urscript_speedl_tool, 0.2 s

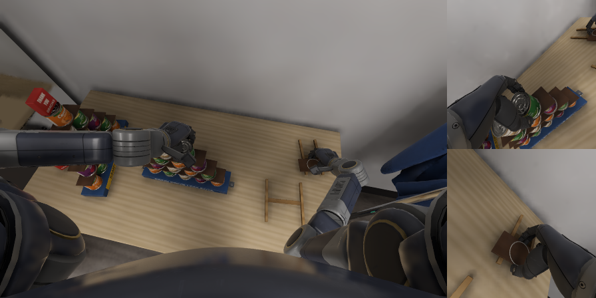R 387 791 325, 0 100 0, 0 0 100, 54, tips 15 13 125, 23 82 126, 6 82 126, -10 40 65, -21 39 59. L -120 547 278, 0 100 0, -37 0 -93, 55, tips 16 -11 124, 24 -81 125, 6 -81 125, -10 -43 56, -22 -42 51. Base. Head 0 63. Camera 811, 0 89 45, 100 0 0

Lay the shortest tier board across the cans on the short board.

speedl(in_tool([0.000, 0.000, 0.000, 0.00, 0.00, 0.00]), a=5) # right
rq_move(156) # right
set_thumb([0.007, 0.081, -0.028]) # right
set_index([-0.001, -0.046, -0.009]) # right
set_middle([0.000, -0.043, -0.014]) # right
set_ring([0.000, 0.000, -0.006]) # right
set_little([0.004, -0.001, -0.010]) # right
speedl(in_tool([0.001, 0.000, -0.011, 0.00, 0.00, 0.00]), a=5) # left
rq_move(74) # left
set_thumb([-0.002, 0.029, 0.000]) # left
set_index([0.000, -0.027, 0.000]) # left
set_middle([0.000, -0.032, 0.000]) # left
set_ring([0.002, 0.000, 0.016]) # left
set_little([-0.001, 0.004, 0.013]) # left
set_base([0.000, 0.000, 0.00])
set_head([0.00, 0.00])
